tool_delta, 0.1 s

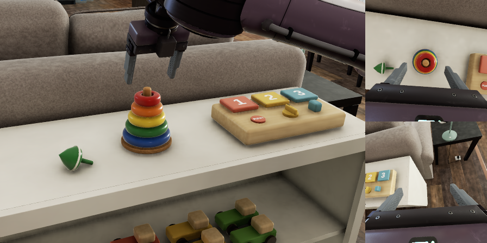R 670 220 1054, -39 73 56, 89 13 44, 110. L -54 293 856, -17 93 32, 88 0 47, 87. Camera 462, 2 42 91, 100 -5 0

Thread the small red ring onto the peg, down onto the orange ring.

R500500499500500500500 L490500456500505500500
